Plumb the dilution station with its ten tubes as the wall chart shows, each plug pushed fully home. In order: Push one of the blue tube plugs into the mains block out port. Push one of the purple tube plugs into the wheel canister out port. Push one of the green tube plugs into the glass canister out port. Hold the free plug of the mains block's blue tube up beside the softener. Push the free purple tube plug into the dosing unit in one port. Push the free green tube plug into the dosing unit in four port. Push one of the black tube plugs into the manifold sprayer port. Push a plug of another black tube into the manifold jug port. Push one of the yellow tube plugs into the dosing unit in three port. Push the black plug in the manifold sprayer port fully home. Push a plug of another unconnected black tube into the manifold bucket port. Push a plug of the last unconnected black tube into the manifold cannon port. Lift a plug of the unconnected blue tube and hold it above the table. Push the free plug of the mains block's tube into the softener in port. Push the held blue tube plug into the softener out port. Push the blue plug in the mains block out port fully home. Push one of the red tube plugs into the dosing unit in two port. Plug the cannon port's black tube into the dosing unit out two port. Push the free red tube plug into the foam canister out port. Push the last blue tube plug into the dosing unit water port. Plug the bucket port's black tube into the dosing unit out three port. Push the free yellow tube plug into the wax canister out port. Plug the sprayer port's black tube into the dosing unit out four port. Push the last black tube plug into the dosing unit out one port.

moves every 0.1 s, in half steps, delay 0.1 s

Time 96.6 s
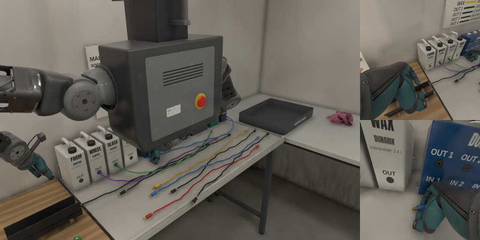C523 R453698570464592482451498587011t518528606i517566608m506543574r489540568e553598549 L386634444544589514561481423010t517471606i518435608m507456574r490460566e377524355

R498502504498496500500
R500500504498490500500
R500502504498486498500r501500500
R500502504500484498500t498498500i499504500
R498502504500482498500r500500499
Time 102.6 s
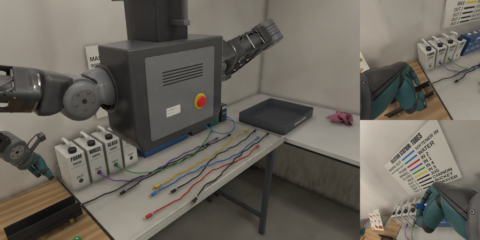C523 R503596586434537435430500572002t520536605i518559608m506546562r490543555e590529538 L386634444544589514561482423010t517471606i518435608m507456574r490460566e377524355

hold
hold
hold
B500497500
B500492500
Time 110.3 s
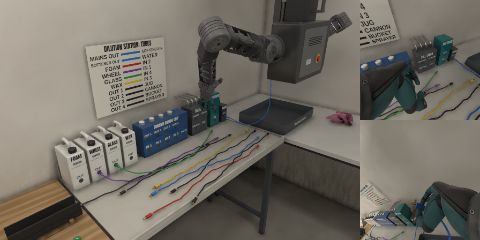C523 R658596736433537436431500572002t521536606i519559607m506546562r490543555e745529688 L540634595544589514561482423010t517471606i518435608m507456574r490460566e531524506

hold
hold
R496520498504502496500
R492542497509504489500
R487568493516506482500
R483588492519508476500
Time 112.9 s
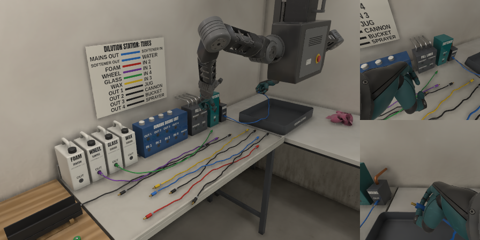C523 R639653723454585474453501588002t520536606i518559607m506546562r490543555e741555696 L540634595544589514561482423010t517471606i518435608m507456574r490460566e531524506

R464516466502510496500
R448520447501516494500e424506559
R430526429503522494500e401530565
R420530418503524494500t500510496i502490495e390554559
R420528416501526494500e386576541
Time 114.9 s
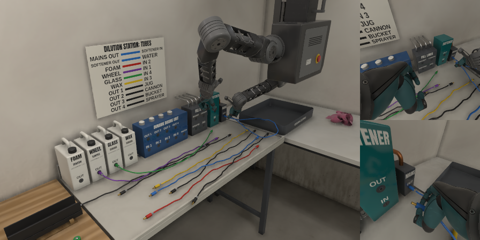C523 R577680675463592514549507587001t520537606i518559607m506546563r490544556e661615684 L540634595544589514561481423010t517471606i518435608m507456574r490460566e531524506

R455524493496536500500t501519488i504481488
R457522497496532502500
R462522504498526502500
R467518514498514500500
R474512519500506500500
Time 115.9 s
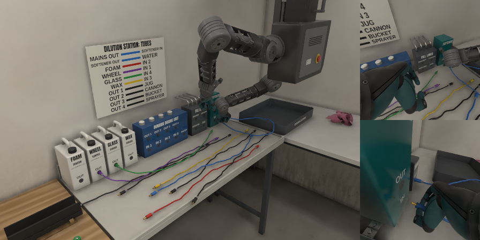C523 R563688677468592522575510565001t520536606i518559607m506546562r490543555e642615667 L540634595544589514561482423010t517471606i518435608m507456574r490460566e531524506

Rm500500501r500500501
hold
hold
R505486493502494498500
R513468489508486495500
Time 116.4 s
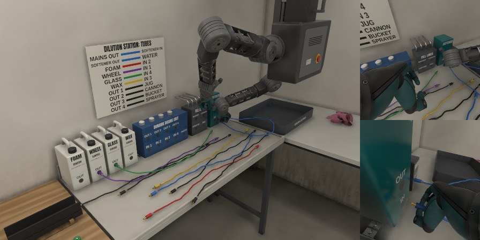C523 R563688677468592522575510565002t520536606i519559608m506546563r490544556e642615667 L540634595544589514561482423010t517471606i518435608m507456574r490460566e531524506

R523450487511480495500e526500533
R527438489514474496500t500510495i501490494e533498547
R528430495513468505500t501512494i502488493e547494559
R528428501507466511500t501514492i503486491e561492564
R529428509506466515500t501516491i503484491e571490562
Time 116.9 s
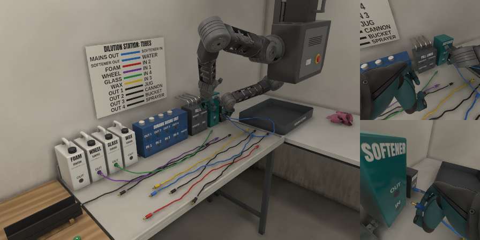C523 R568675674465590524560502580002t520536606i519559608m506546563r490544556e650615677 L540634595544589514561482423010t517471606i518435608m507456574r490460566e531524506

R527428511506466517500t501518489i503483489
R527428509504466518500t501520488i504482488
R527428509504464518500
R527428511504464518500e565460563
R527428511506466517500e567454561
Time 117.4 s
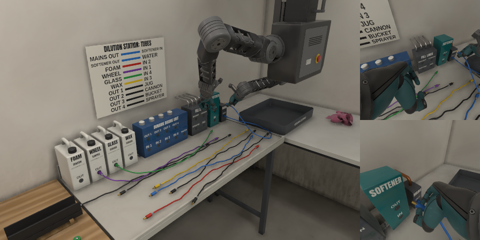C523 R575655676446583514531505595000t521537605i518559607m506546563r490544556e669610693 L540634595544589514561482423010t517471606i518435608m507456574r490460566e531524506

R528430513504466518500e571448554
R532434513504466516500e578444550
R538442518503466512500e586438545
R545448523503466510500t500515491i503485491e597428539
R552456530501466506500t499511495i502488494m500500499r500500499e606416532
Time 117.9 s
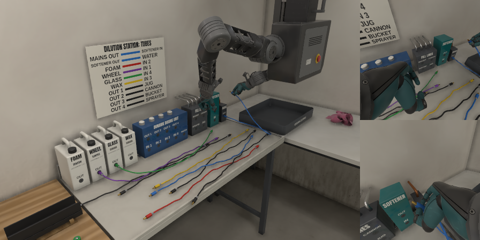C523 R583637679433574497500503600000t521537605i518559607m506546563r490544556e689596707 L540634595544589514561482423010t517471606i518435608m507456574r490460566e531524506

R560464534500468502500t500509496i502490495e613408520
R569472539502468496500e617398505
R577480544501468492500e617390489
R584490553501470490500t499510494m500500501r500500501
R591496554500470486500t500512493i502488492
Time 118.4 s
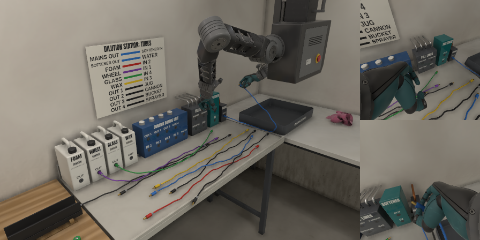C523 R600628687437574479470502595001t521536606i519559608m506546562r490543555e718571710 L540634595544589514561482423010t517471606i518435608m507456574r490460566e531524506

R595498554500470484500i502488493
R597500554500472484500t499510495i501490494
R590500552500474484500
R582500549500474484500t500509496
R569500543501478488500
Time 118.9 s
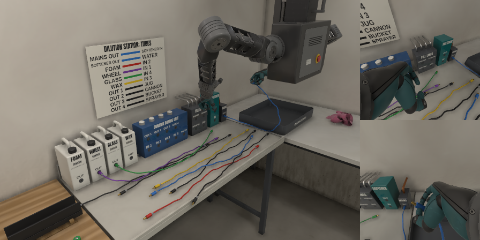C523 R625628700455582465448507585001t520536606i519559608m506546563r490544556e741546696 L540634595544589514561482423010t517471606i518435608m507456574r490460566e531524506

R558502534501482490500i501491495
R549502527501484490500i502491495
R545502525501486490500e490452497
R545502527499486492500e490458497
R547502527499486492500e505476487
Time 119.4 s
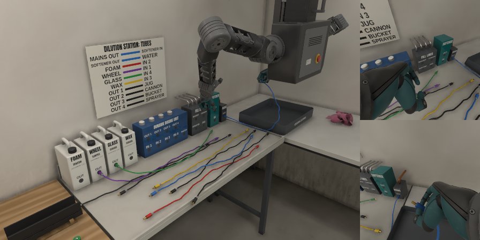C523 R641628709469586460436512576001t520536606i519559608m506546563r490544556e743531692 L540634596544589514561482423010t517471606i518435608m507456574r490460566e531524506

R548500529501484492500e516496480
R547500527501484492500
R545500525501486492500
R541500522499488492500
R526500513499490494500
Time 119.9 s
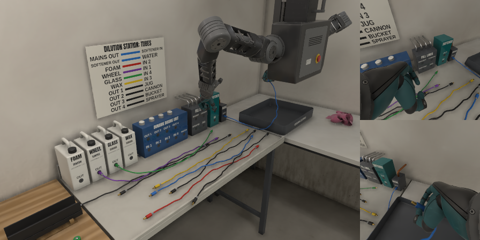C523 R653628716480588457428517568001t520536606i519559608m506546563r490544556e745529687 L540634595544589514561482423010t517471606i518435608m507456574r490460566e531524506

hold
hold
R500500500
hold
hold
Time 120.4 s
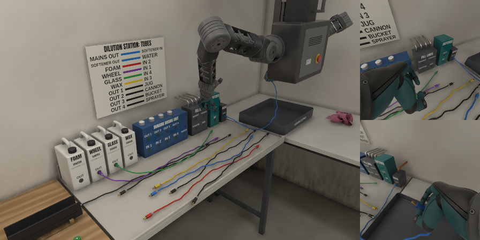C523 R658628718485589456425519564001t520536606i519559608m506546563r490544556e746529687 L540634595544589514561482423010t517471606i518435608m507456574r490460566e531524506

hold
hold
hold
hold
hold
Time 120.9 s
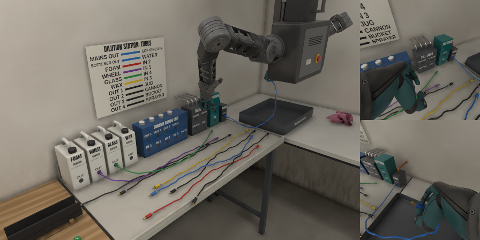C523 R658628718485589456425519564001t520536606i519559608m506546563r490544556e746529687 L540634595544589514561482423010t517471606i518435608m507456574r490460566e531524506

hold
hold
hold
hold
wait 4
L503518508500498502500
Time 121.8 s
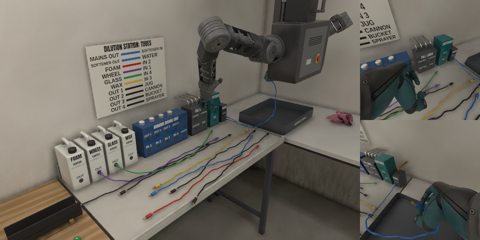C523 R658628718485589456425519564001t520536606i519559608m506546563r490544556e746529687 L540634595544589514561482423010t517471606i518435608m507456574r490460566e531524506

L506538517502498504500
L512562533504498504500
L515580541505496506500
L517594546505494508500
L518596548505494509500
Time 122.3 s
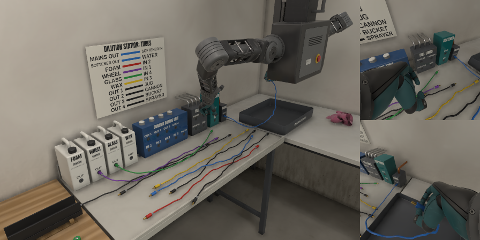C523 R657628718485589456425519564001t520536606i519559608m506546563r490544556e746529687 L542646601542589517563485424010t517471606i518435608m507456574r490460566e529545503

L516598549505494509500
L516596549505494508500
L517596546505494508500
L517594544505494509500
L517588540505494508500
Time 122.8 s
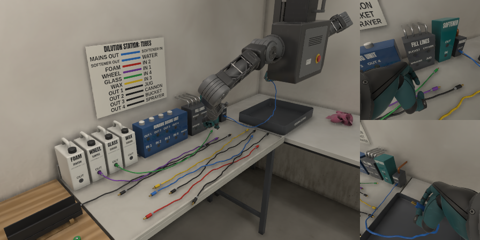C523 R658628718485589456425519564001t520536606i519559608m506546563r490544556e746529687 L547672615534591523567493426010t517471606i518435608m507456574r490460566e533581508

L514578537505496506500
L509560529503496506500
L506542521
L503522510
L500508502500500502500
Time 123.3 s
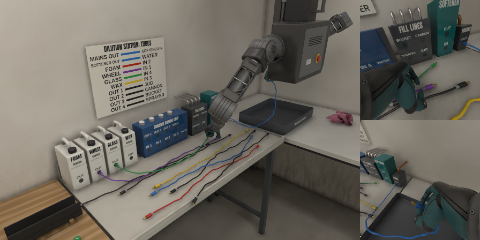C523 R658628718485589456425519564001t520536606i519559608m506546563r490544556e746529687 L550690623529592527570499428010t517471606i518435608m507456574r490460566e544601515

hold
hold
hold
hold
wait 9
L504506520502504500500
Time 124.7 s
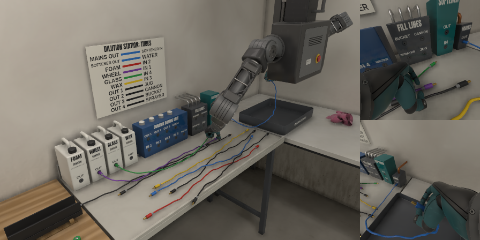C523 R658628718485589456425519564001t520536606i519559608m506546563r490544556e746529687 L550692624528592527570500428010t517471606i518435608m507456574r490460566e545602515

L508514535502508500500
L510524537502506498500
L505530526
L496524517500496500500
L490516515500492500500
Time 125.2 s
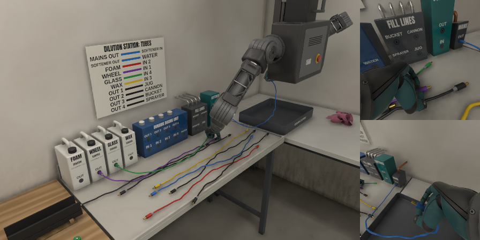C523 R658628718485589456425519564001t520536606i519559608m506546563r490544556e746529687 L552696631530592527567500426010t517471606i518435608m507456574r490460566e545606521

L489516511500492500500
L495518507500494500500
L498514502
Li500505500
R502500502
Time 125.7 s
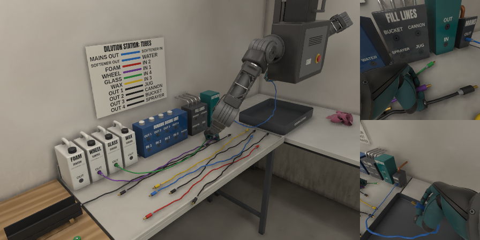C523 R657628718485589456425519564001t520536606i519559608m506546563r490544556e746529687 L550699633529592528571499429011t518471606i518435608m507456574r490460566e548609524

Li500505500
Li500505500
Li501505500
Li501505500
Li501505500
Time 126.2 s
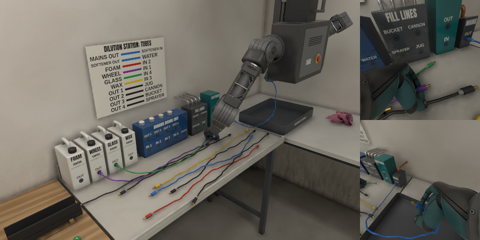C523 R657629718485589456425519564001t520536606i519559608m506546563r490544556e746529687 L550699633529592528571499429007t519471606i518443608m507456574r490460566e547609524

Lt499499500i500501500
Lt500490497i501507496m500500499r500500499
Lt501482492i503514490m500500497r500500497
L502508502t501477488i504518486
L500490500i504519487m500500497r500500497
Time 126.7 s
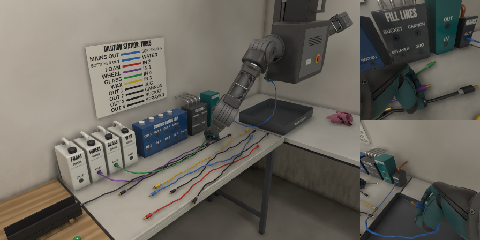C523 R658628718485589456425519564001t520536606i519559608m506546563r490544556e746529687 L550699633529592528571499429002t519468606i519446607m507456573r490460565e548609524

L500468500m500500497r500500497e487484489
L494450497502494500500t501479488m500500497e482476482
L487442489502488498500t501483491i503517489m500500497r500500497
L478442480499478494500t501488493i503514492m500500497r500499497
L467444474499468492500t501491495i502511494m500500497
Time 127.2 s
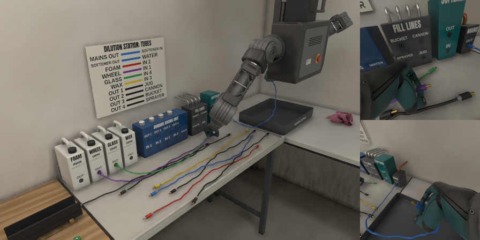C523 R658628718485589456425519564001t520536606i519559608m506546563r490544556e746529687 L548690632528591530574500433001t518466607i519445608m507456568r490460560e545605521

L462446470499464490500m500500497r500499497
L462448468499462490500t500489493i503513491m500500497r500499498
L460446470499462492500t500487492i503515490m500499498
L462446470499462492500t501485491i504517488r500498499
L462446470499464492500t501483490i504519487e486466479
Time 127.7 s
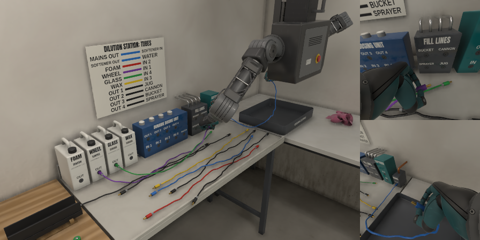C523 R658628718485589456425519564001t520536606i519559608m506546563r490544556e746529687 L539676625524589538591492460001t518466607i519444609m507456563r490458556e544598512

L462448470499464490500t501481488i504520485
L460448470499462490500
L464452470499462490500t501486492i503516489m500499499
L466460468499464492500t500490495i502512493r500500499
L466468468499464492500t500491495
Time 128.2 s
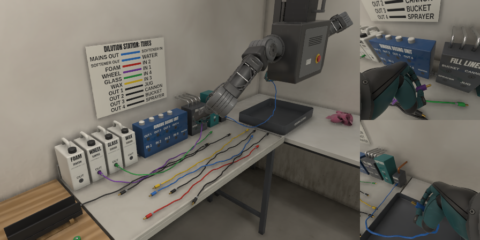C523 R658628718485589456425519564001t520536606i519559608m506546563r490544556e746529687 L529663618519588544598484490001t518466607i519445609m507455563r490457555e541590507

L468480465499462490500
L470488463499462490500m500501500r500500501
L471496461499462490500t501491495e495484492
L471500461499464492500
L471500461499464492500
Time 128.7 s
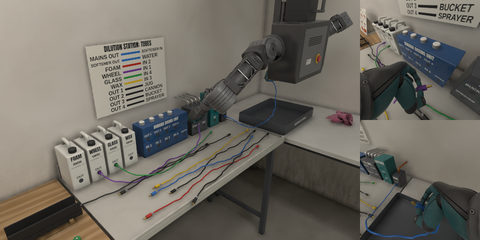C523 R658628718485589456425519564001t520536606i519559608m506546563r490544556e746529687 L520657608509587548593475527002t518467607i521444609m507455562r490457555e539584504

L471500461497464490500
Rt501509495 L461500460497464490500
L451500459499466492500
L439500457499472494500e487468493
L426500454499476494500e483460496
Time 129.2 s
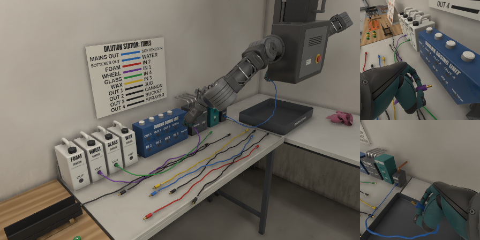C523 R658628718485589456425519564001t521536606i519559608m506546563r490544556e746529687 L510657598500587549577469555002t518467607i521444609m507455562r490457556e539581502

L414504453500480496500e484464498
L410514452500484496500
L414530451498488496500
L420544455498492498500
L431564455500496500500t502491495
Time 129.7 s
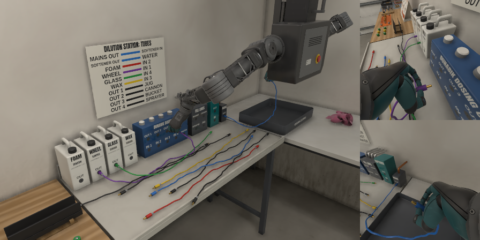C523 R658628718485589456425519564001t521536606i519559608m506546563r490544556e746529687 L490659587496588548566466567002t518467607i521444609m507455562r490457556e536574502

R500500500 L435576457t502489494i501514491
L437582457t502486492i501515489
L439582461t502484491i503517488
L444574470t502482490i504518487
L450562483t502481488i505520485
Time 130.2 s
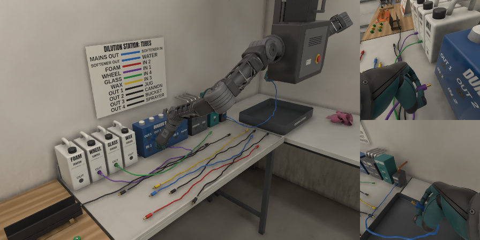C523 R658628718485589456425519564001t521536606i519559608m506546563r490544556e746529687 L469679574495588548564466569002t519467607i519445609m507455562r490457556e539587506

L460542502t501480487i505521484
L469524514t501480488
L483510512500498500500
L494504505t500484491i504518487
Lt500489494i503514491m500499499r500500499
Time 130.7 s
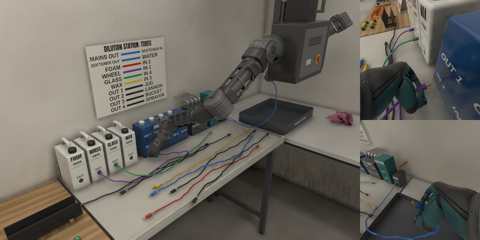C523 R658628718485589456425519564001t521536606i519559608m506546563r490544556e746529687 L460689574495588548564466569001t520466606i519445609m507455562r490457556e539596515

Lt499492496i502511493
hold
Li501512492m500500501
hold
hold
